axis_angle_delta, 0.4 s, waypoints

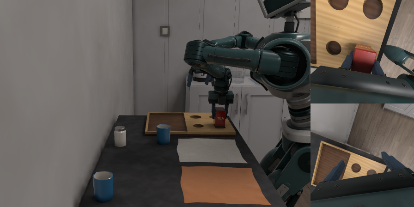R 440 -273 180, 24 -19 -95, -65 -76 -1, 110. L 297 -70 72, 4 -16 -99, -96 -28 0, 45. Base. Camera 120 1511 543, 29 -92 -25, -95 -30 0

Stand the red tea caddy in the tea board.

right position: 0.0 0.0 0.0
left position: -0.2 0.3 -0.8; gripper: 3.6
base: 0.0 0.0 0.0
